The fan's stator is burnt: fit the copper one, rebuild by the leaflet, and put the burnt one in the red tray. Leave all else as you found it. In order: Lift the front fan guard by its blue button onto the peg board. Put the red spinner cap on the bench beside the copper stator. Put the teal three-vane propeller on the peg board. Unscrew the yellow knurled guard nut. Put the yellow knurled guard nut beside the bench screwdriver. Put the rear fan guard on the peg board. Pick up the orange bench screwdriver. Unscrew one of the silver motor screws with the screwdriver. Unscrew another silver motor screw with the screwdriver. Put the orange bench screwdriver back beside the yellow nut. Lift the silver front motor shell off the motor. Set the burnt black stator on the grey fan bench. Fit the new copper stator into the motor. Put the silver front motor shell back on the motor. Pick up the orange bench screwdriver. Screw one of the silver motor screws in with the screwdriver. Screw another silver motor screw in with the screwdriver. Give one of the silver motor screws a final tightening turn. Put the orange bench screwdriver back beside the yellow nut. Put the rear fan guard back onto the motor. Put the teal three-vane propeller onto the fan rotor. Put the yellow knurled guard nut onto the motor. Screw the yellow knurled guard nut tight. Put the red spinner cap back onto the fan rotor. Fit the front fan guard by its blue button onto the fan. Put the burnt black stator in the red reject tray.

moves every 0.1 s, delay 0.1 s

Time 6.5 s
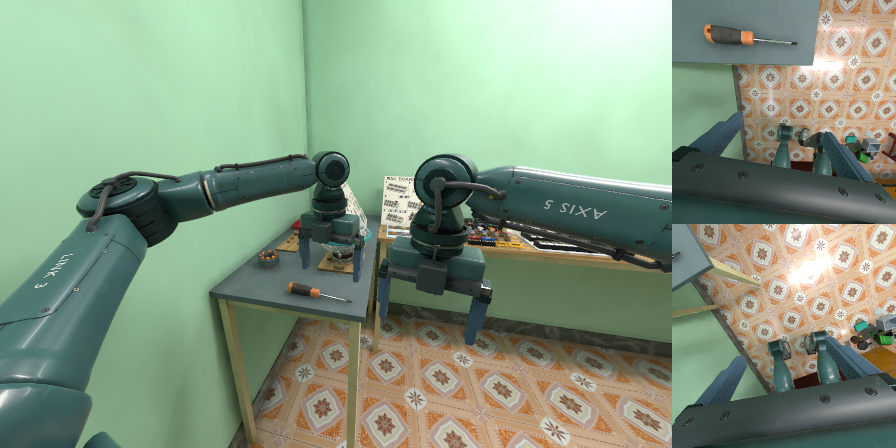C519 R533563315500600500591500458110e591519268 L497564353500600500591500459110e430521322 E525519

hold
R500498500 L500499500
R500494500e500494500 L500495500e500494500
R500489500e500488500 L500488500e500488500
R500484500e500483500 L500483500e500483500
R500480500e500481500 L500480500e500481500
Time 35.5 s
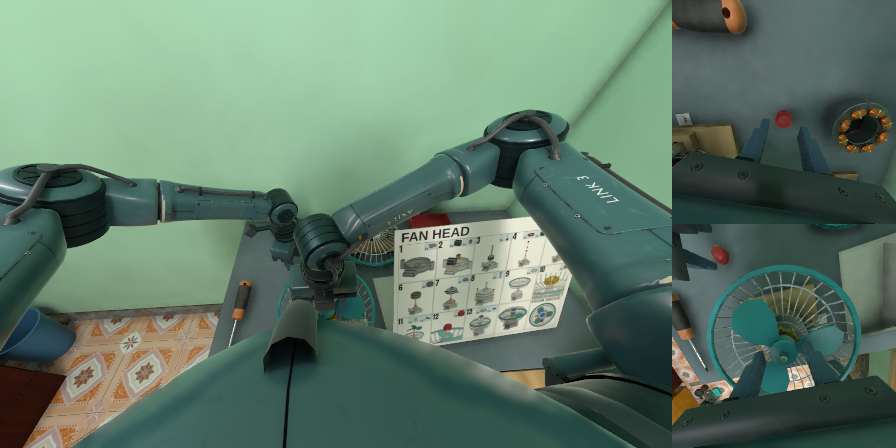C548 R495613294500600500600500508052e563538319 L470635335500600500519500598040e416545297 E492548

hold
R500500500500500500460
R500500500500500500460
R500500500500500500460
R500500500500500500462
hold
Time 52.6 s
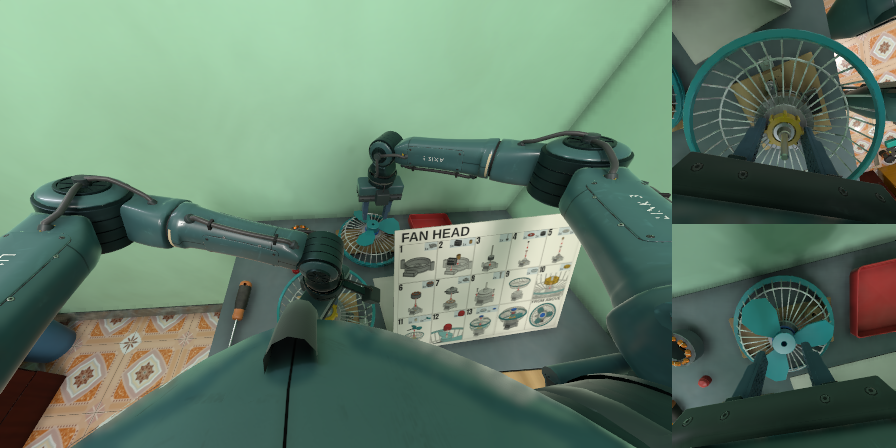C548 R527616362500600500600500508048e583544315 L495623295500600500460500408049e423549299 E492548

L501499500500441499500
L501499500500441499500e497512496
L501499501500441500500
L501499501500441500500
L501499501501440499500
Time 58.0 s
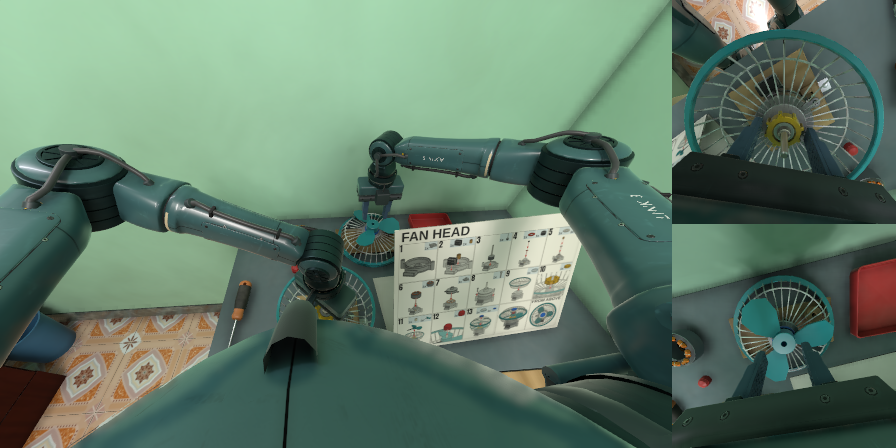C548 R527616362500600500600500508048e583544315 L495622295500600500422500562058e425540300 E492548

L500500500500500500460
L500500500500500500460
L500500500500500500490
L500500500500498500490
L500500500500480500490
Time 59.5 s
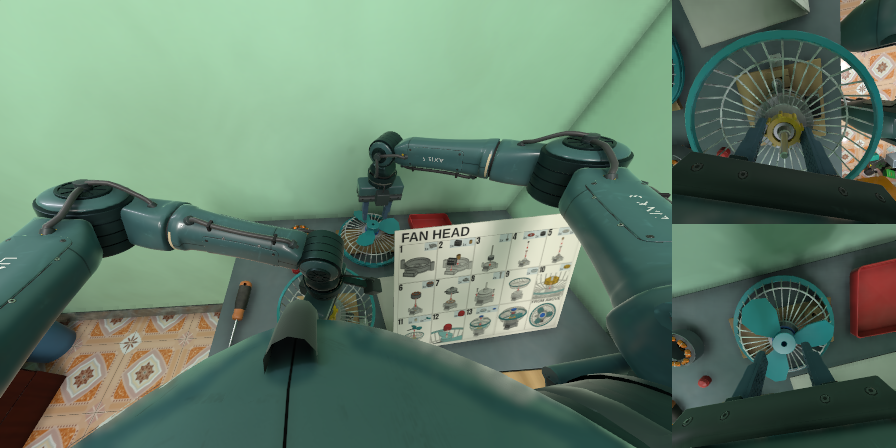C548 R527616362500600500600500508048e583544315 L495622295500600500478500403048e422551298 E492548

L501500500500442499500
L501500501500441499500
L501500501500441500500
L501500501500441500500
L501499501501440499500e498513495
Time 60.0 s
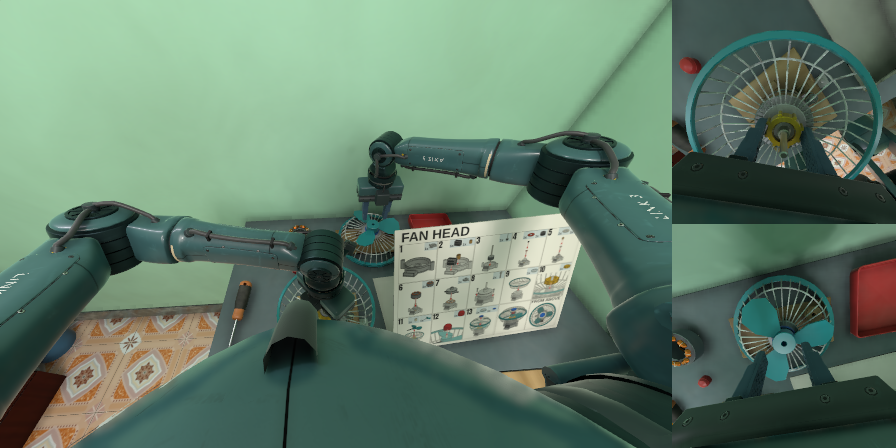C548 R527616362500600500600500508048e583544315 L495622295499600500584500446048e421560295 E492548

L501499501501440499500
L501499501500442499500
L501499501500441499500
L501499501501440500500e501515493
L501499501501440500500
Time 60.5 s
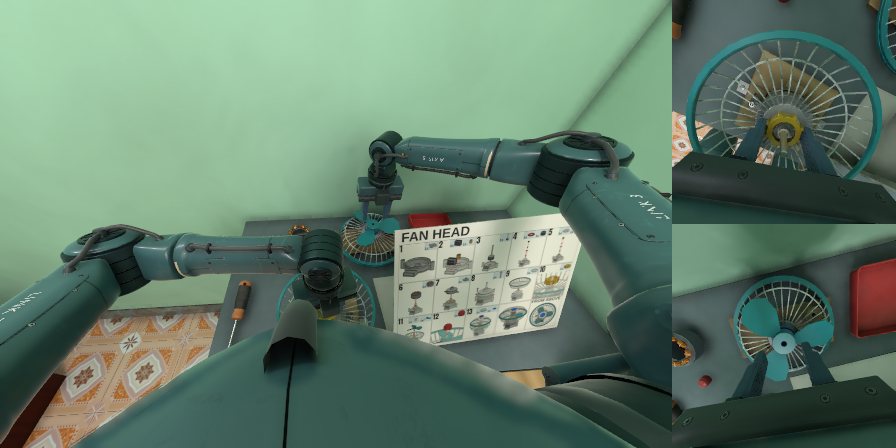C548 R527616362500600500600500508048e583544315 L495622295500600500591501542048e420567292 E492548

L501499501500442499500
L501499501500461499500
L501499501501485500500
hold
hold
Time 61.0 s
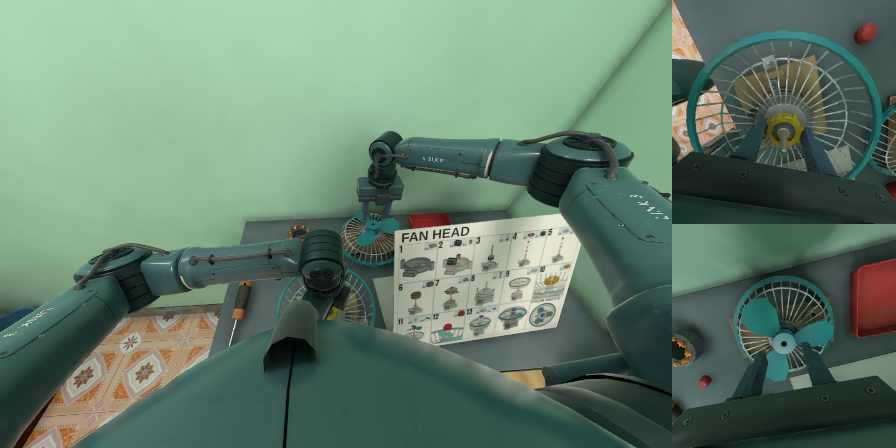C548 R527616362500600500600500508048e583544315 L495622295499600500542501591048e421575288 E492548

L500500500500500500500
hold
hold
hold
L500500500500500500510
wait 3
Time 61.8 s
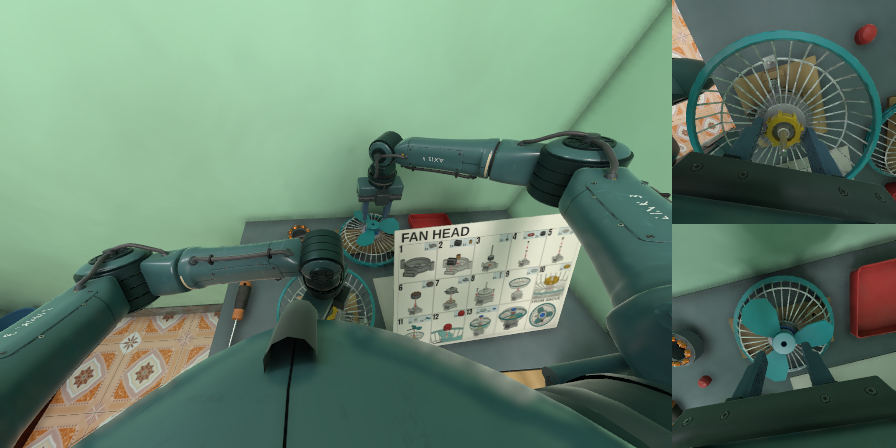C548 R527616362500600500600500508048e583544315 L495622295499600500542501591058e421575288 E492548

L500500500500501500500
L500500500500517500500
L501500501500540500500
L501500501500555500500
L500500500500559500500e499480510
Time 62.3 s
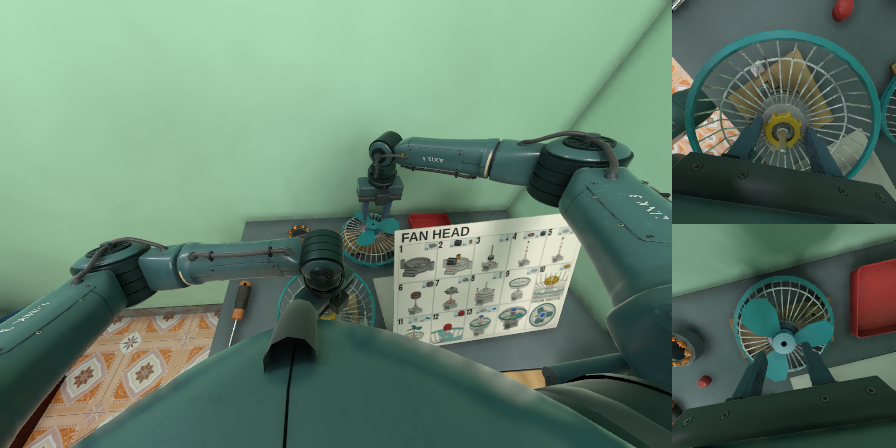C548 R527616362500600500600500508048e583544315 L495622295499600500574500568058e421572290 E492548

L500500499500559500500
L500499500500559500500
L500499500500558500500
L500500500500559500500
L500500499500559500500e501481507
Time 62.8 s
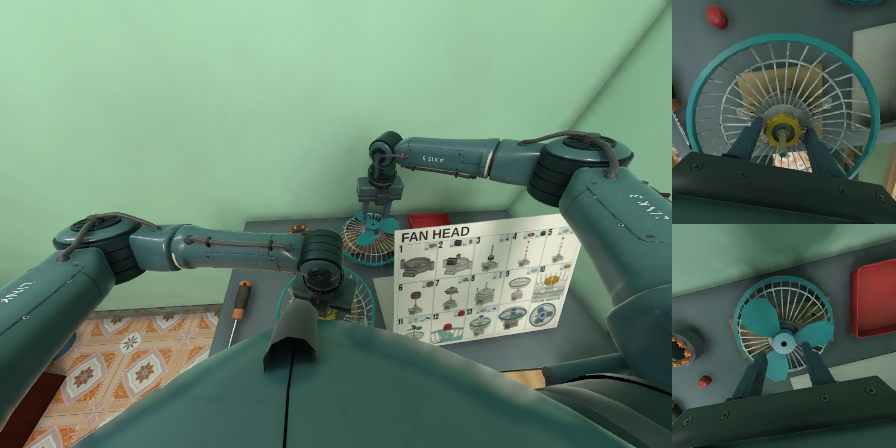C548 R527616362500600500600500508048e583544315 L495622295500600500588500453058e420561295 E492548

L500500500500559500500
L500500500500559501500
L500500500500559501500
L500500500500559500500
L499500500500558500500
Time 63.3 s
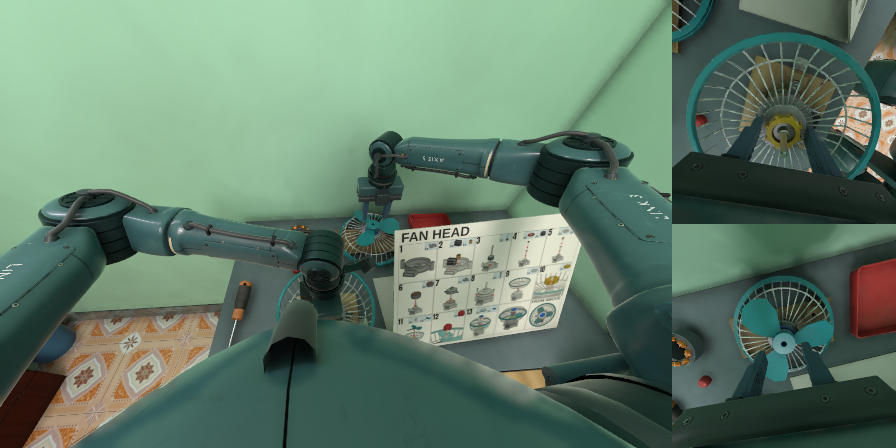C548 R527616362500600500600500508048e583544315 L495622295500600500495500400058e422553297 E492548

L500500500500558500500
L500500500500559500500e504484504
L500500500500559501500
L500500500500559501500
L500500500500559500500
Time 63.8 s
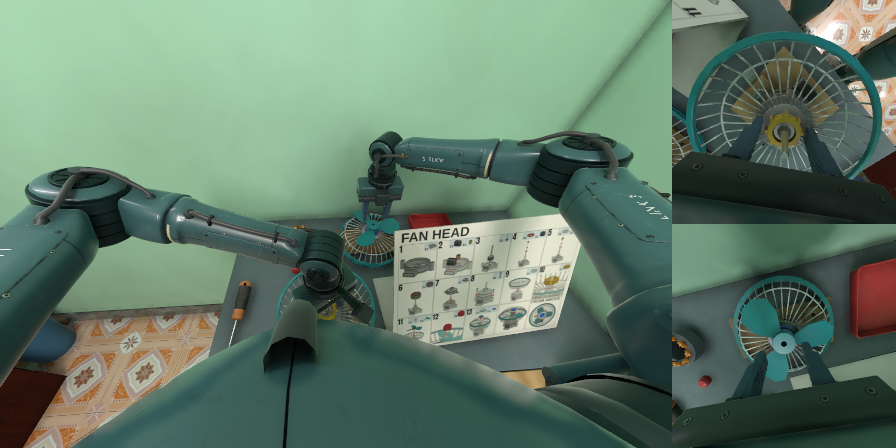C548 R527617362500600500600500508048e583544315 L495622295500600500413500451058e423547299 E492548

L499500500500559500500
L500499500500559500500
L500500500500558500500
L500500500500543500500e504489502
L500500500500520500500
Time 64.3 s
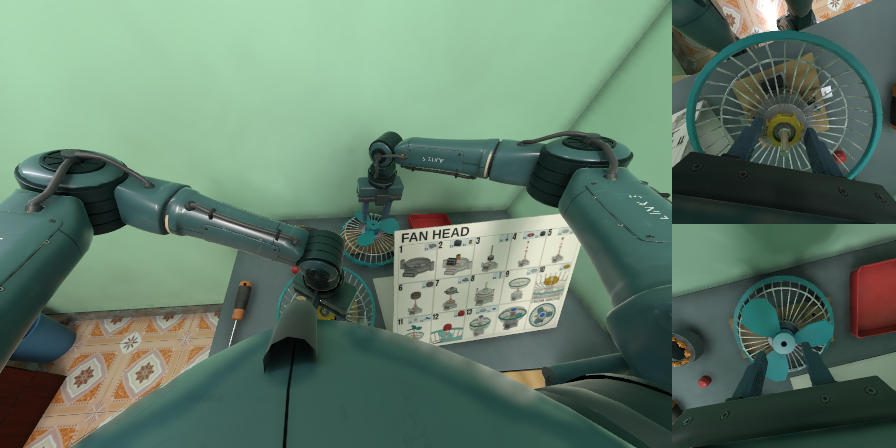C548 R527616362500600500600500508048e583544315 L495621295500600500419500559058e425540300 E492548

hold
hold
L500500500500499500460
L500500500500500500460
L500500500500500500460
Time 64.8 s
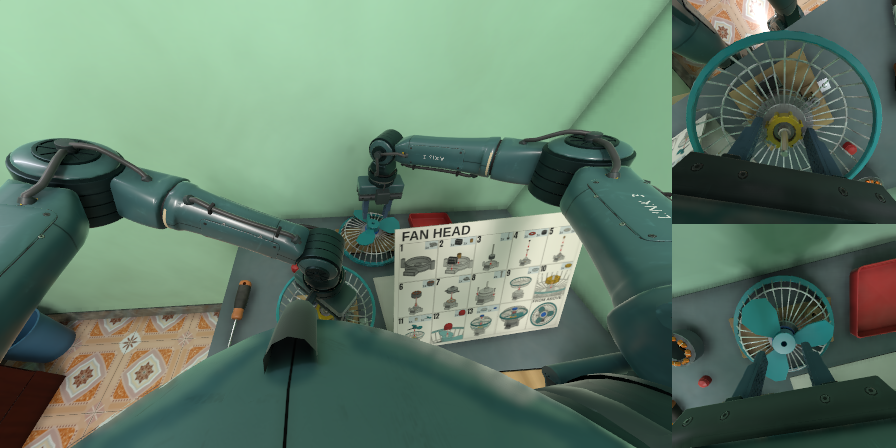C548 R527615362500600500600500508048e583543315 L495621295500600500421500562053e426539301 E492548

L500500500500500500460
L500500500500500500490
L500500500500484500490
L500500500500460500490
L500500500500446500500
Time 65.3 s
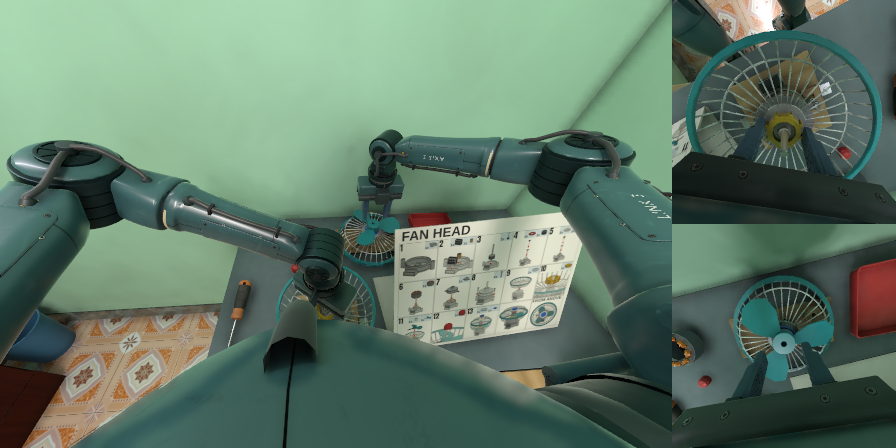C548 R527615362500600500600500508048e583543315 L495621295500600500407500537050e425540300 E492548

L500500500500442500500
L500500500500441499500
L500500500500441499500
L501500500500441499500
L501500500500441499500e497509497
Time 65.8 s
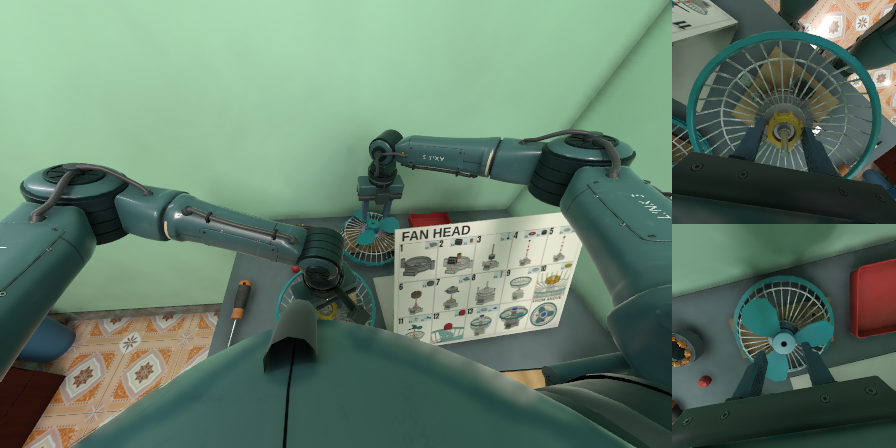C548 R527615362500600500600500508048e583543315 L495621295499600500426500433050e423547299 E492548

L501500500500441499500
L501500500500442499500
L501500500501441499500
L501500500501441499500
L501500501501441499500e498512496
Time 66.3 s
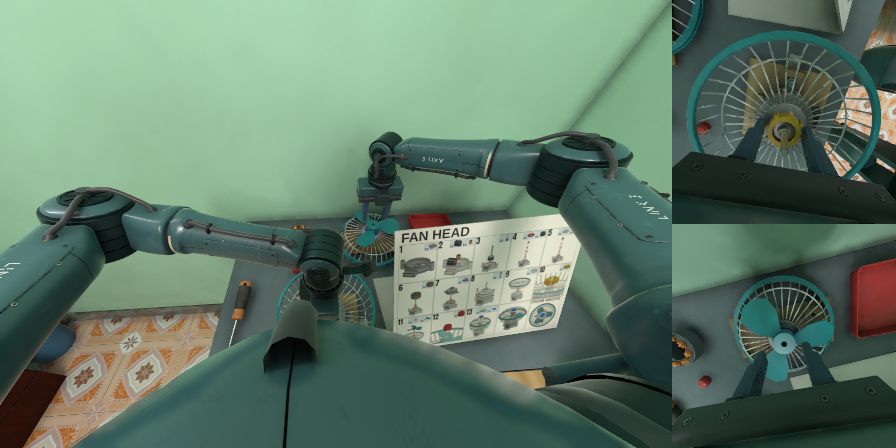C548 R527617362500600500600500508048e583544315 L495622295500600500517500401050e422553297 E492548

L501500501501441500500
L501500501501441500500
L501500501501440500500
L501500501501440500500e499514495
L501500501501441500500
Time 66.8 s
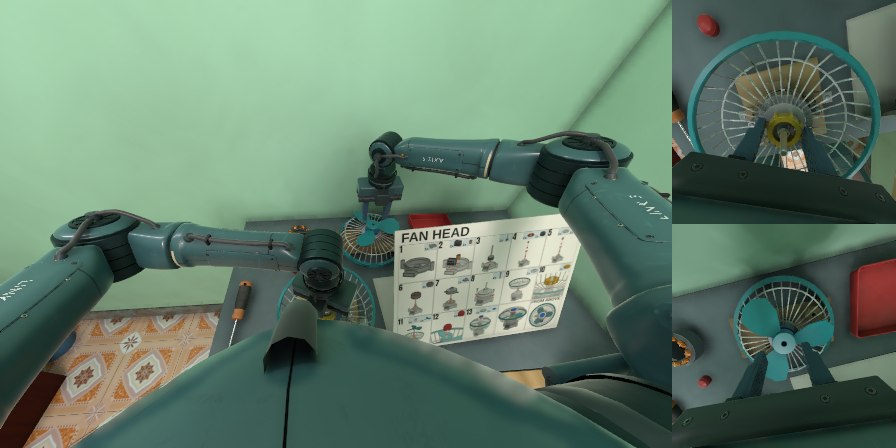C548 R527616362500600500600500508048e583544315 L495622295500600500599500485050e420563294 E492548

L501500501501442500500
L501499501500441500500
L501499501500440500500e501516492
L501500501501441500500
L500499501501457499500
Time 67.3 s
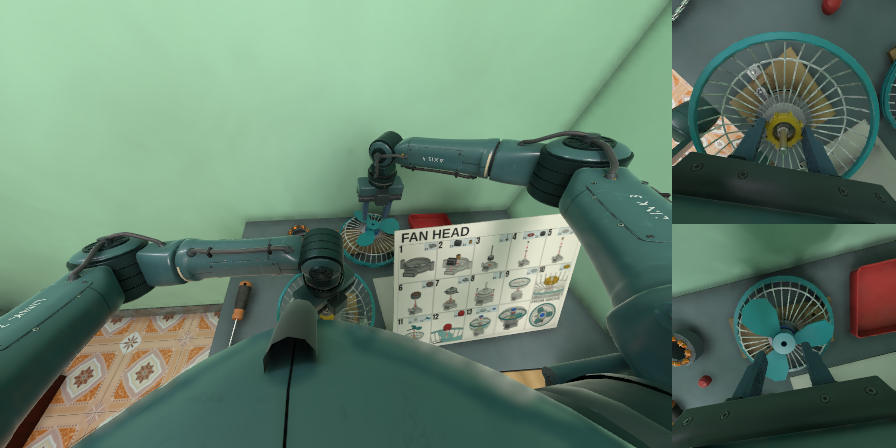C548 R527616362500600500600500507048e583544315 L495621295499600500566501575050e421571291 E492548

L500498501500481499500
hold
L501499500
hold
hold
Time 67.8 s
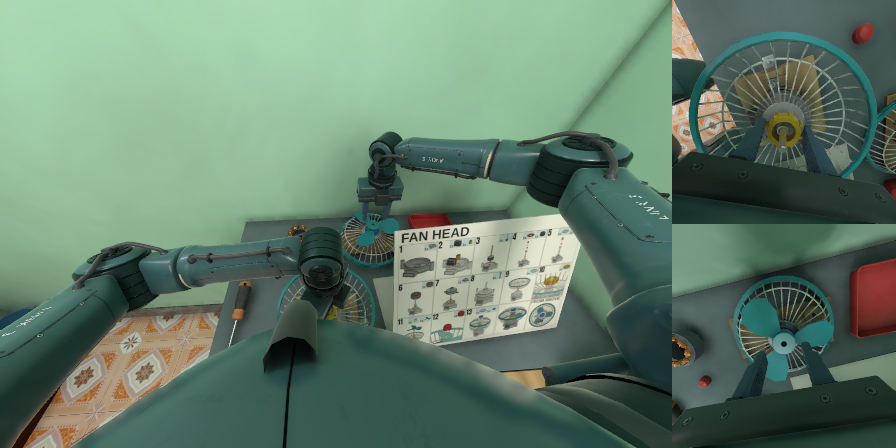C548 R527617362500600500600500508048e583544315 L495621295500600500542500591050e421574289 E492548

R498500498499501499478 L500497500
R488498488498508498500 L500481500
R477496477497515497500 L499465500500502500500e501483510
R468495467495520496500 L493456497500512500500e495468515
R463495462494524495500 L484458495500524501500e484452515
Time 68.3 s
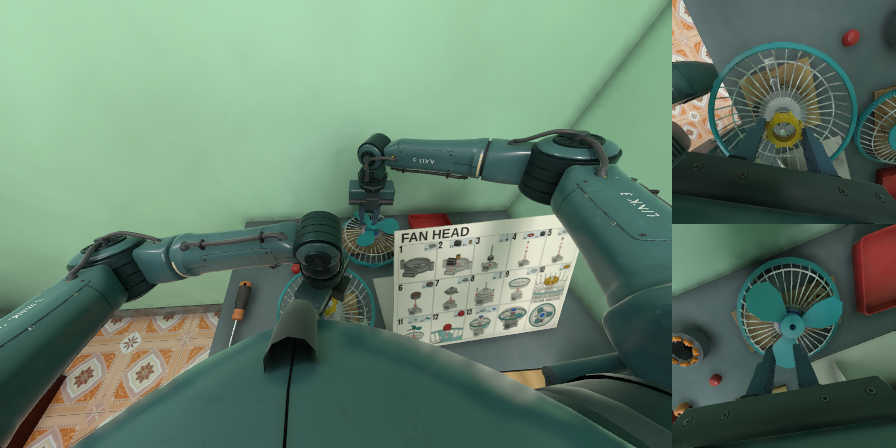C548 R519615353504600495599496488026e578543316 L494607295500600500549500587050e420566293 E492548

R461494460495525494500 L467478491500538501500e466458502
R462494461496525493500 L454502487499549500500e452479484
R461495461495525492500 L449514486499553500500e448492473
R461494461496525492500 L450518487500554501500e450494468
R462495460496525491500 L451520487500555501500e452494463
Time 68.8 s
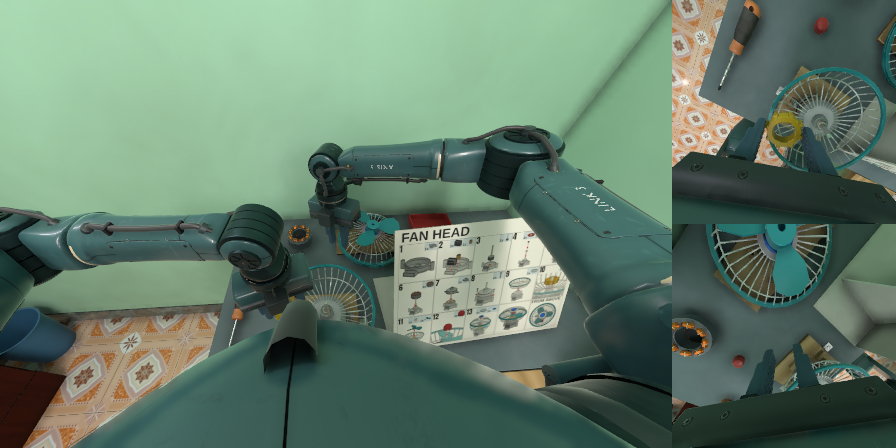C548 R500612333512598483584481449026e565543319 L474605289500600500596500527050e402554287 E492548

R463494460497524491500 L453523487500555501500e456496459
R466495465497522491500 L463534490500555501500e468504464
R472496472498518492500 L476545494500555501500
R485498485499510496500 L489550498500554501500
R495499495 L496552499500552500500
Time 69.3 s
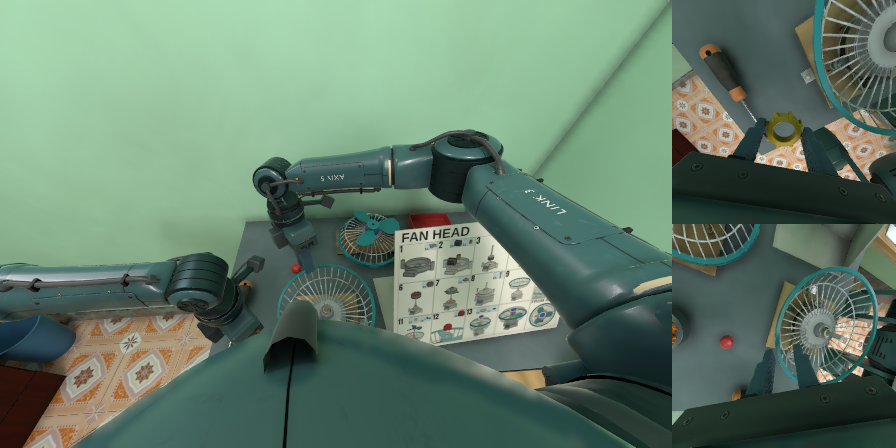C548 R482610314519594473553467422026e545545318 L454627284500600500564500423050e383556268 E492548

L500545500501536500500
L500537500501518500500
L500524500500507500500
L501513500
L501506500e502500503
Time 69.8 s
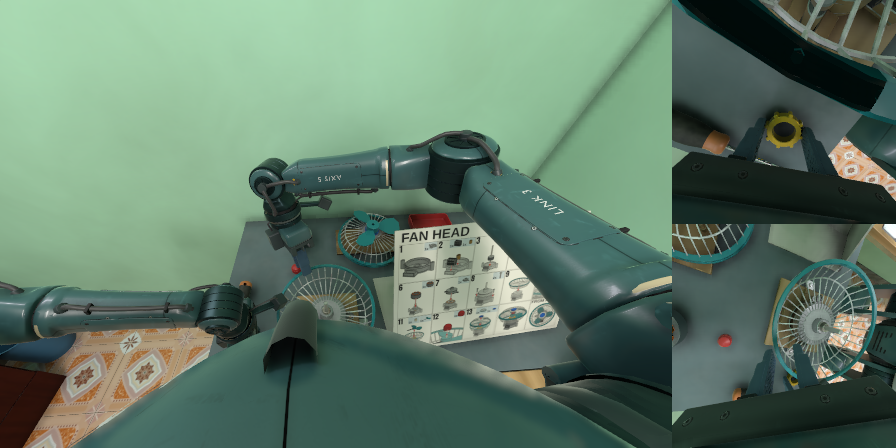C548 R482609314519594472553467422026e545545318 L454644284500600500533500405050e385562269 E492548

hold
hold
L500500500500500500500
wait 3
L500500500500500500510
L500500500500500500508
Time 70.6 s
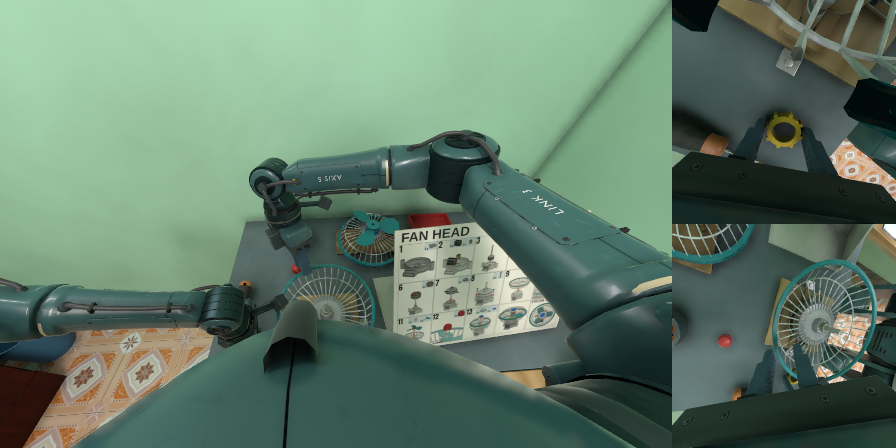C548 R482609314519594472553467422026e545545318 L454645284500600500532500405050e386562270 E492548

hold
hold
hold
R499507500 L500495500500499500500
R499516500 L499489500
R500519499 L499484500
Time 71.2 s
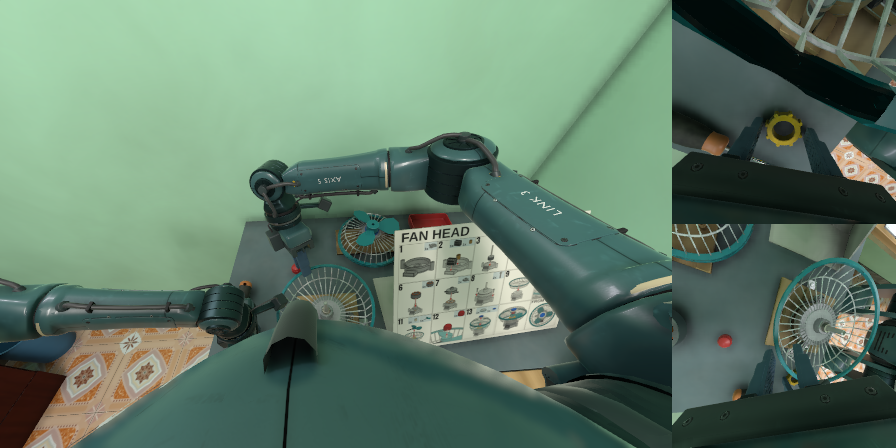C548 R481611314519594472553467422026e545545318 L454643284500600500533500406058e386562270 E492548

R500516499 L500480500
R500509500 L501485500
R500504500
hold
hold
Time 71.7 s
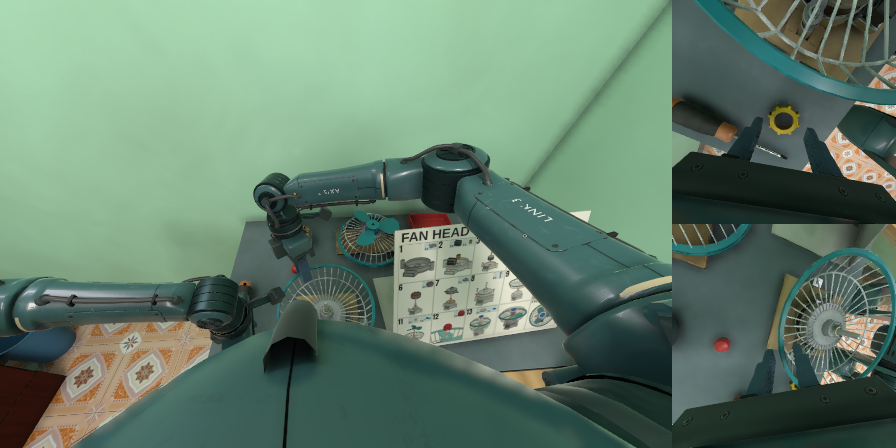C548 R481617314519594472553467422026e544549317 L454637283500600500533500406058e384559269 E492548

R500500500500500500474 L500500500
hold
hold
hold
hold
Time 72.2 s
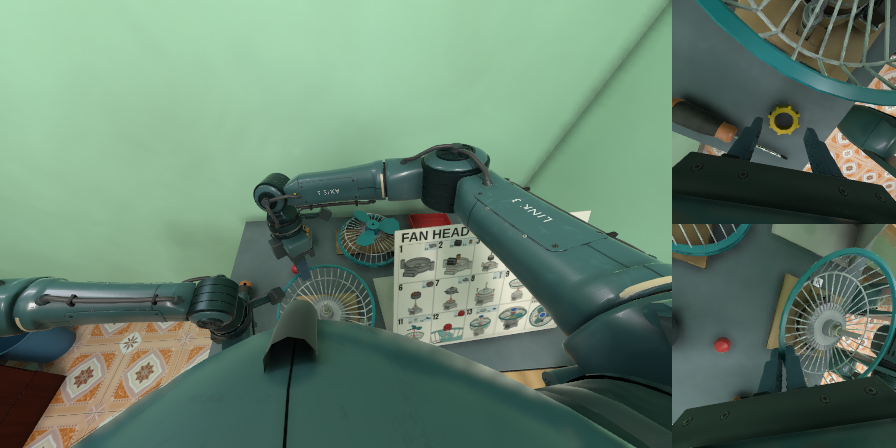C548 R481617314519594472553467422007e544549317 L454637283500600500533500406058e384559269 E492548

hold
R500499500
R500495500
R500490501
R500487500
R500486500
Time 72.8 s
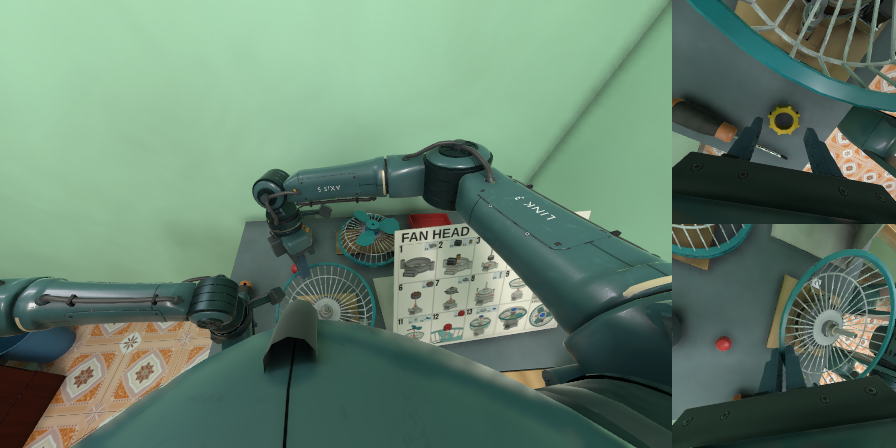C548 R481615314518594473553467422006e544548318 L454637283500600500533500406058e384559269 E492548

R500482500
R500476500
R500472500
R499470500
R500479500
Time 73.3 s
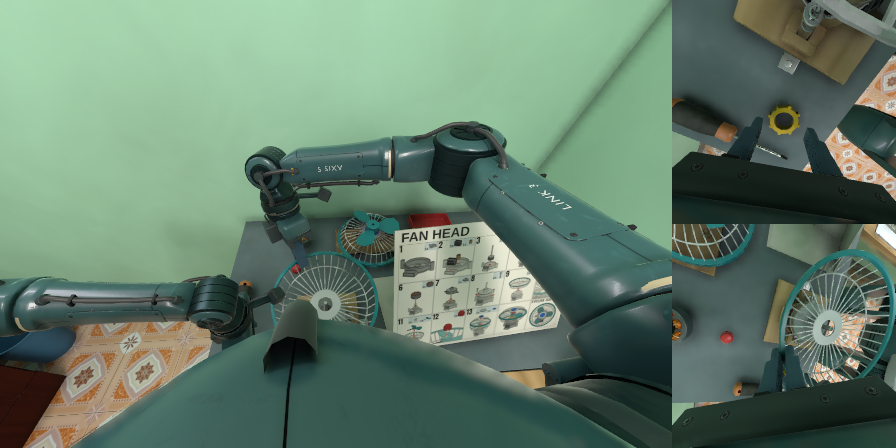C548 R481601314518594473553467422006e545540319 L454637283500600500533500406058e384559269 E492548

R500492500499500499500
R500499500
hold
hold
R498499516501493501500 L495495505500486500484
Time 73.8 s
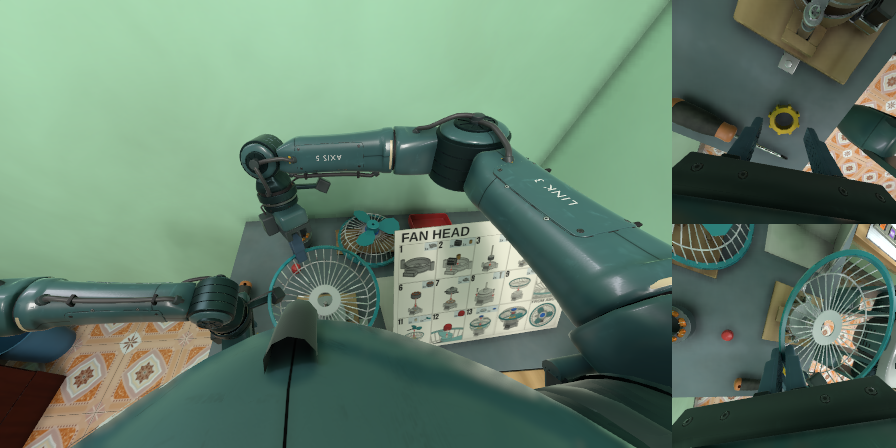C548 R481599314519594472553466422006e545539319 L454637283500600500533500406058e384559269 E492548

R496499534501485501500 L490491511500472500500
R494499544501480501500 L487493514500468500500
R495500548501477501500 L486497515500468500500
R503499550501476501500 L486499516500467500500e493497492
R512499550501476500500 L486499516500467500500e495497494
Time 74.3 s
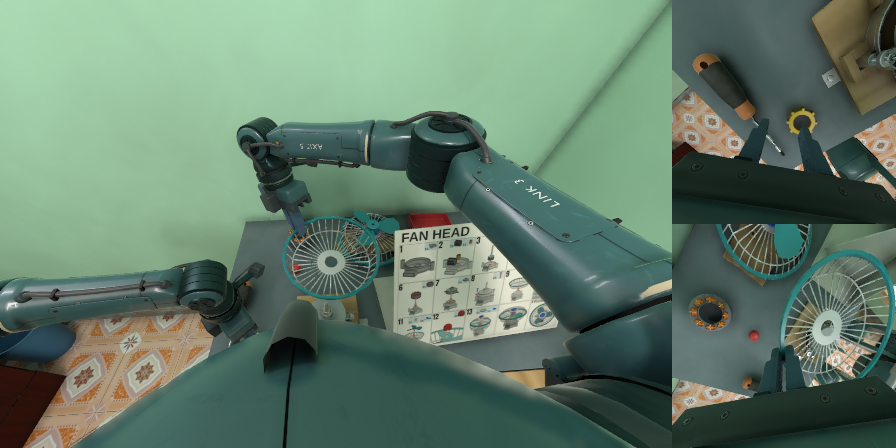C548 R479598334525595481576469444006e536538317 L448634290500600500576500435042e381558265 E492548

R525500544501476500500 L486499517500467499500e495498493
R534500537501476499500 L486500516500468500500e496501493
R542502532500476498500 L486500516500468500500e497500495
R542506526499476497500 L487500515500470500500
R533520519499477497500 L492500509500481500500
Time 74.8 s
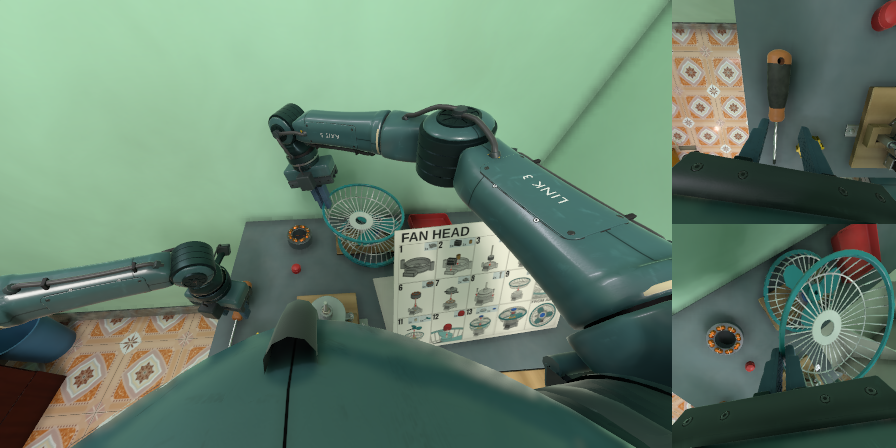C548 R496599356531595494593468483006e539536318 L440634299500600500600500491042e379557262 E492548

R521533512499479497500
R511535506499487498500 L499501500
R504529502
R500519500
R499511500
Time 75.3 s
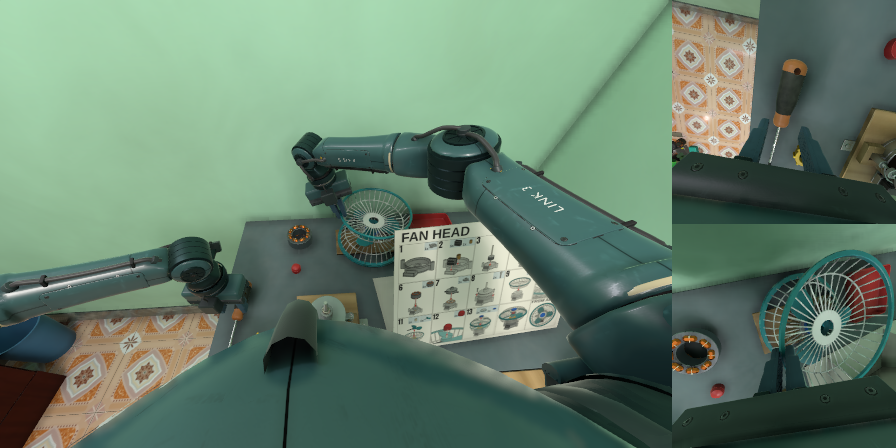C548 R504615361534594501594466507006e545543318 L438634300500600500600500502042e378557261 E492548

R500505500
hold
hold
hold
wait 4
R500500500500500500520
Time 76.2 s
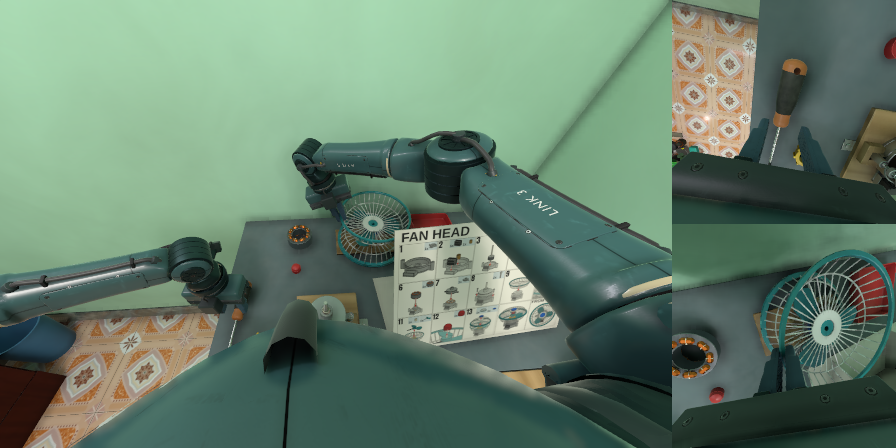C548 R504616361534594502594466507006e544544318 L438634300500600500600500502042e378557261 E492548

hold
hold
hold
hold
hold
R500496500 L499507501
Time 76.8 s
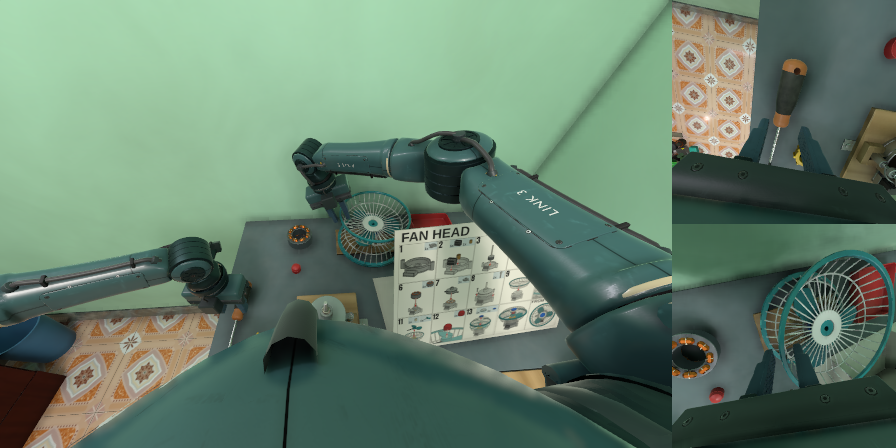C548 R504616361534594502594466507026e544544318 L438634300500600500600500502042e378557261 E492548

R500489500 L497519502
R500482500 L497526502500501500500
R500477500 L498525501
R499480500 L500517501
R499491500 L500507500
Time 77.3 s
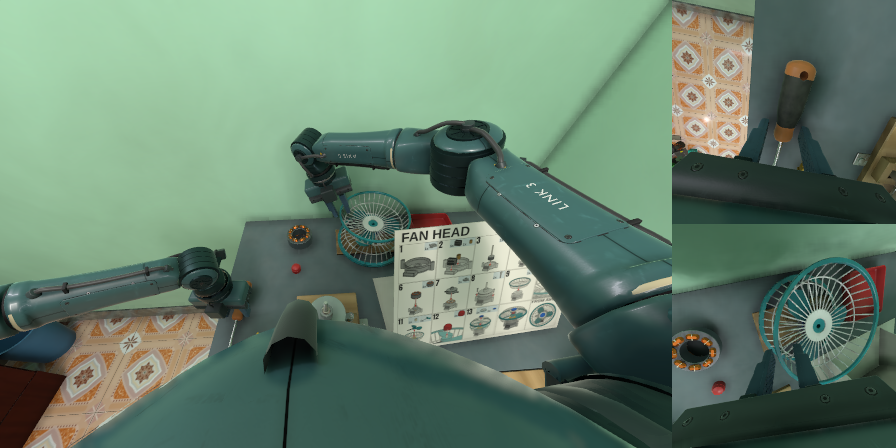C548 R504608361534594502594466507026e546539319 L437644301500600500600500501042e380562262 E492548

R500498500500500499500
L500500500
hold
R500500500500500500526 L500500500500500500460
L500500500500500500460
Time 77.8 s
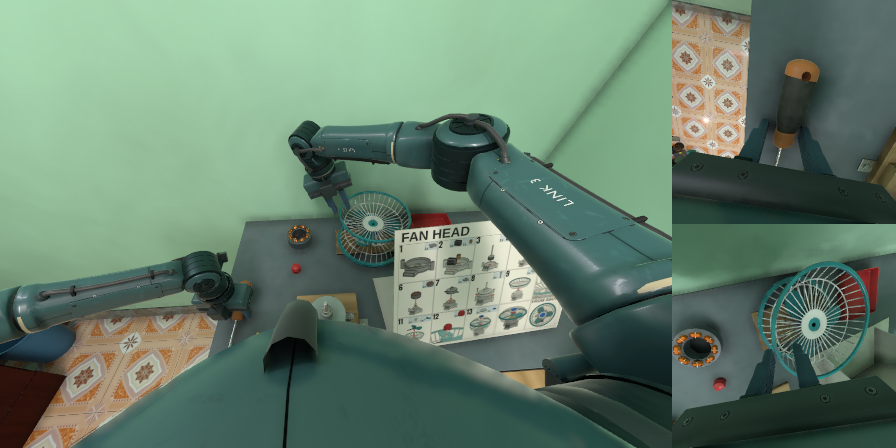C548 R504607361535594502593465507026e545539319 L437645301500600500600500501042e380562262 E492548

L500500500500500500461
hold
hold
hold
R500495494499497502500 L500493500
